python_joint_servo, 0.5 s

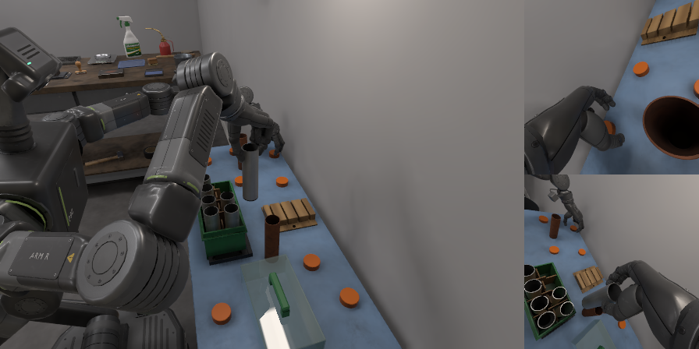R joints 118 36 -72 95 -90 85 -150, 519 -94 310, 1 1 -100, 84 54 2, 30, tips 15 25 124, 24 70 125, 6 71 125, -10 42 56, -22 42 51. L joints 99 42 -93 51 114 -57 -39, 686 328 55, 1 0 -100, -77 64 -1, 57, tips 15 -11 124, 24 -82 125, 6 -83 125, -10 -40 66, -21 -39 60. Torso joints 191. Base. Camera 398 -667 659, 21 79 -57, 97 -26 0
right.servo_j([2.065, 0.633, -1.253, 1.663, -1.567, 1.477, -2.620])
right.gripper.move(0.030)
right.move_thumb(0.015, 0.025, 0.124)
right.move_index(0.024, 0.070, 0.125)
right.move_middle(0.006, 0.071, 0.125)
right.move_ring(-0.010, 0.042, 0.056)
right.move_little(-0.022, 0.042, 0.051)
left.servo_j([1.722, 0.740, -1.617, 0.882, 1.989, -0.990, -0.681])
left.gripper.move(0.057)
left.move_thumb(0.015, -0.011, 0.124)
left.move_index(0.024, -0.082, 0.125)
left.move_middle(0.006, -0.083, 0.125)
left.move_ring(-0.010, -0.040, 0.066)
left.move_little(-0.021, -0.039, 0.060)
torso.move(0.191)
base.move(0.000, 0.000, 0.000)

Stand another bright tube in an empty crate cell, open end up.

right.servo_j([2.046, 0.434, -1.232, 1.695, -1.547, 1.415, -2.610])
right.gripper.move(0.015)
right.move_thumb(0.016, 0.042, 0.119)
right.move_index(0.023, 0.061, 0.123)
right.move_middle(0.006, 0.062, 0.122)
right.move_ring(-0.011, 0.042, 0.056)
right.move_little(-0.021, 0.041, 0.052)
left.servo_j([1.724, 0.741, -1.618, 0.883, 1.988, -0.991, -0.680])
left.move_index(0.024, -0.083, 0.125)
left.move_little(-0.021, -0.039, 0.059)
